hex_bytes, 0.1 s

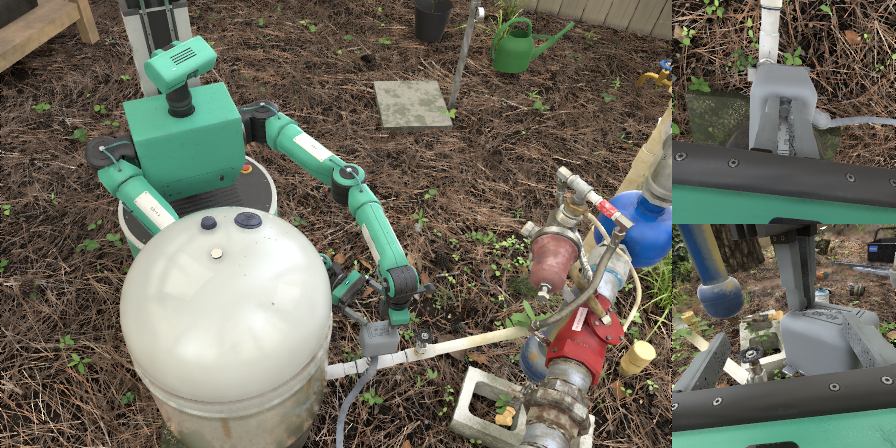R 166 1331 853, 79 7 -60, -60 -2 -80, 110. L 210 1324 790, 1 100 -2, 13 -2 -99, 10. Camera 1731, 3 75 66, 100 -4 0

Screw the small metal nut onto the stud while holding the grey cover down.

8008008008008008000007FE7FF80780C800A82FFF
